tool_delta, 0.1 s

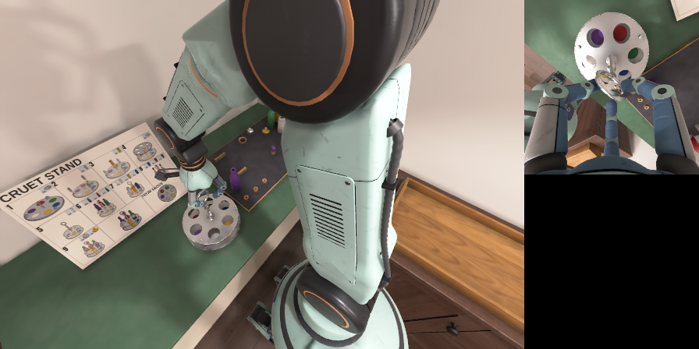R -164 515 328, 0 100 0, 35 0 94, 33, tips 0 -26 144, 21 12 144, -20 12 144. Base. Camera 1504, 0 78 62, 100 0 0

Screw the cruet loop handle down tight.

R499498500500500514500t500496503i505503503m495503503
